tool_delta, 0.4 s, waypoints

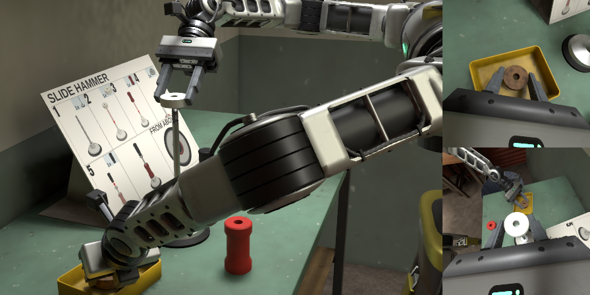R -86 270 1018, -25 64 -72, -94 0 33, 48. L -188 522 835, -33 72 61, 88 0 47, 48. Base. Camera 546, 0 34 94, 100 1 0

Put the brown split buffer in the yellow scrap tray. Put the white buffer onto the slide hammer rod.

R499499501500500500489 L500500500499500501515 B499500500
